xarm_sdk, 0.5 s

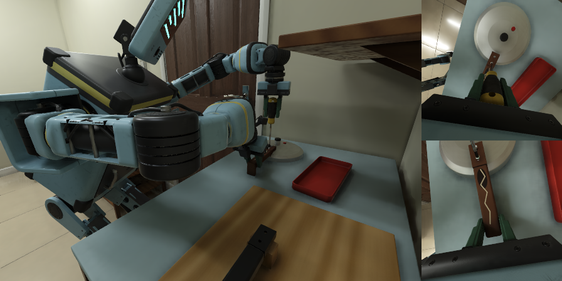R 538 66 43, 20 42 -88, 91 -42 0, 32. L 595 191 195, 0 0 -100, 97 -23 0, 33. Base. Camera 540 -568 349, -23 91 -33, 97 24 -3
right.set_servo_cartesian([537.6, 66.4, 42.6, 179.8, -27.9, 65.4])
right.set_gripper_position(244)
left.set_servo_cartesian([595.1, 190.7, 195.0, -179.8, 0.0, 76.4])
left.set_gripper_position(253)
base.move(0.0, 0.0, 0.0)

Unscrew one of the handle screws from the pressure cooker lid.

right.set_servo_cartesian([537.6, 66.4, 42.5, 179.8, -28.0, 65.5])
right.set_gripper_position(0)
left.set_servo_cartesian([595.4, 191.1, 199.2, -179.6, 0.4, 21.2])
left.set_gripper_position(0)
base.move(0.0, 0.1, 0.0)
